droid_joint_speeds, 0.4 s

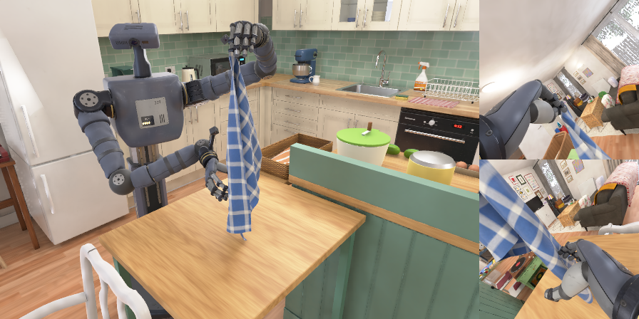R joints 44 -3 -66 92 -30 -91 145, 603 100 194, 80 47 -37, 51 -86 0, 80, tips 15 -1 124, 21 94 125, 4 94 125, -12 95 121, -28 95 107. L joints 117 44 -86 84 115 -25 -11, 641 87 601, 57 -55 -61, -36 50 -79, 0, tips 10 -50 122, 22 -45 124, 4 -55 128, -13 -47 121, -28 -49 109. Torso joints 749. Base. Camera 1395 -362 679, -78 48 -40, 53 85 -2

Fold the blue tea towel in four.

[0.01, 0.00, -0.01, -0.02, 0.01, 0.01, 0.02, 0.17, 0.000, 0.000, 0.000, 0.000, 0.000, 0.000, 0.000, 0.000, 0.000, 0.000, 0.000, 0.000, 0.000, 0.000, 0.000, -0.01, 0.01, 0.00, 0.01, 0.00, 0.01, -0.01, 1.00, 0.000, 0.000, 0.000, 0.000, 0.000, 0.000, 0.000, 0.000, 0.000, 0.000, 0.000, 0.000, 0.000, 0.000, 0.000, 0.004, 0.000, 0.000, 0.000]
